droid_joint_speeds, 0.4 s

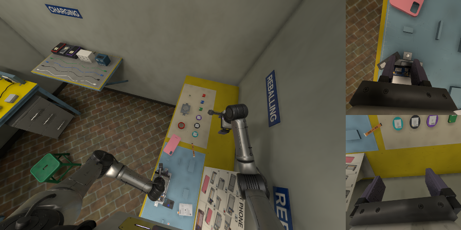R joints 28 16 -20 90 25 -110 109, 537 -224 1140, 1 1 -100, 100 3 1, 94. L joints 24 25 -112 99 -16 -77 -70, 198 76 908, 51 -4 -86, -7 -100 0, 38. Torso joints 671. Base. Camera 221 14 1799, 43 10 -90, 22 -98 0

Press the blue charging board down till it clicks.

[0.00, 0.00, 0.00, 0.00, 0.00, 0.00, 0.00, 0.00, 0.01, 0.02, 0.01, 0.09, 0.01, -0.06, -0.03, 0.60, 0.000, 0.000, 0.000, 0.000]
